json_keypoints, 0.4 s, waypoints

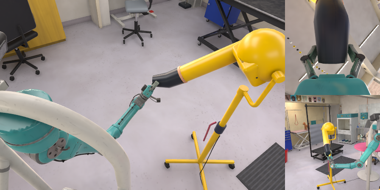R 950 -303 998, 27 -49 83, 94 -5 -33, 85. Camera 62 -362 1819, 66 12 -74, 21 -98 3
{"arm": {"points": [917.8, -244.3, 898.7, 900.1, -300.6, 1015.8, 999.4, -305.9, 980.7]}}

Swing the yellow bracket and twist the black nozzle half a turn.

{"arm": {"points": [996.4, -245.0, 910.8, 1005.9, -300.3, 1027.1, 1067.0, -338.9, 964.6]}}
